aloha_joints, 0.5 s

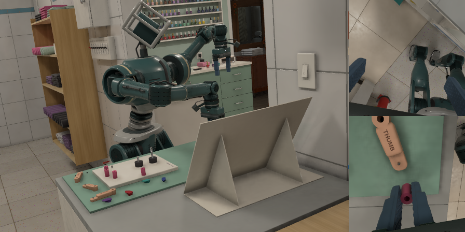R joints 86 18 -95 102 -96 85 9, 402 -13 39, 1 -1 -100, -97 26 -1, 14. L joints -9 120 37 124 -51 92 -133, 307 281 278, 0 0 -100, 0 -100 0, 110. Torso joints 384. Base. Camera 1290 -1471 529, -59 78 -22, 81 58 -11
[-0.163, 2.101, 0.647, 2.163, -0.890, 1.611, -2.316, 1.00, 1.497, 0.317, -1.653, 1.779, -1.670, 1.489, 0.161, 0.13, 0.384, 0.000, 0.000, 0.000]

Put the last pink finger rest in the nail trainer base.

[-0.164, 2.098, 0.645, 2.167, -0.894, 1.608, -2.315, 1.00, 1.550, 0.692, -1.634, 2.127, -1.633, 1.520, 0.129, 0.00, 0.386, 0.000, 0.000, 0.000]
